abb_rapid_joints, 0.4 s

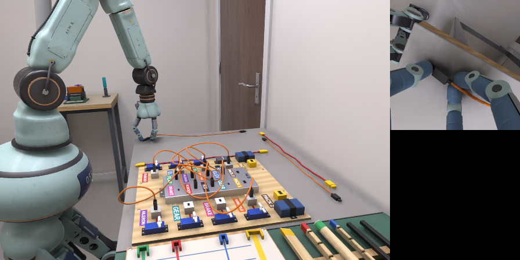R joints -31 20 133 -12 20 42, 277 183 15, -1 0 -100, 100 0 -1, 20, tips 0 -38 146, 6 4 147, -8 4 147. Torso joints 270. Base. Camera 302 -831 367, 15 94 -31, 98 -17 -4
MoveAbsJ [-31.1,20.4,133.2,-11.5,20.0,42.0], vmax, fine, tool0;
g_MoveTo 19.8;
Set_thumb [0.0,-37.9,146.3];
Set_index [6.5,3.7,146.6];
Set_middle [-7.6,3.6,146.6];
Set_torso [269.9];
Set_base [0.0,0.0,0.0];

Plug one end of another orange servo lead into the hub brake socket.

MoveAbsJ [-26.1,24.9,118.9,4.7,46.2,20.1], vmax, fine, tool0;
g_MoveTo 19.4;
Set_thumb [0.0,-38.2,146.4];
Set_index [5.5,3.7,145.6];
Set_middle [-6.5,4.6,146.5];
Set_base [0.1,0.0,0.0];
